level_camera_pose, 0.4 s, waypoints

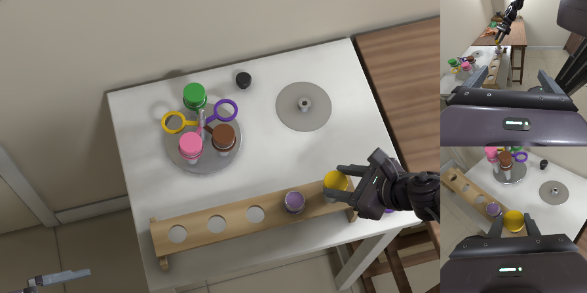R 223 1181 437, -61 70 38, 53 0 85, 45. L -205 1036 167, 90 32 29, 27 12 -96, 110. Base. Camera 1323, 0 92 40, 100 0 0
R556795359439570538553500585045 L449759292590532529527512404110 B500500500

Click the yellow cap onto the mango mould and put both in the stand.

R545774364438570536550500586025 L449759291590532529527512404110
